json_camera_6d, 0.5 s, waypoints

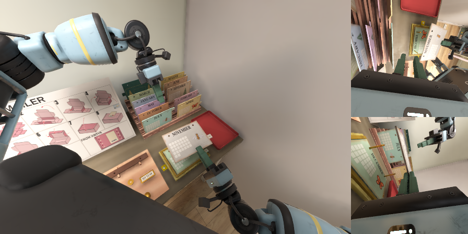R 87 121 428, -48 -74 48, 4 -56 -83, 3. L -60 -73 461, 28 81 52, 40 39 -83, 22. Base. Head 22 47. Camera 516, 0 -68 -73
{"right": {"position": [0.087, 0.121, 0.428], "rotation": [-0.879, 0.375, -0.294, 0.038, -0.561, -0.827], "gripper": 0.003}, "left": {"position": [-0.060, -0.073, 0.461], "rotation": [0.872, -0.439, 0.218, 0.405, 0.393, -0.826], "gripper": 0.022}, "base": [0.000, 0.000, 0.000], "head": [0.382, 0.820]}

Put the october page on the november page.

{"right": {"position": [0.089, 0.149, 0.466], "rotation": [-0.818, 0.428, -0.384, -0.012, -0.680, -0.733], "gripper": 0.000}, "left": {"position": [-0.111, -0.069, 0.514], "rotation": [0.823, -0.524, 0.219, 0.542, 0.610, -0.579], "gripper": 0.022}, "base": [0.000, 0.000, 0.000], "head": [0.380, 0.820]}
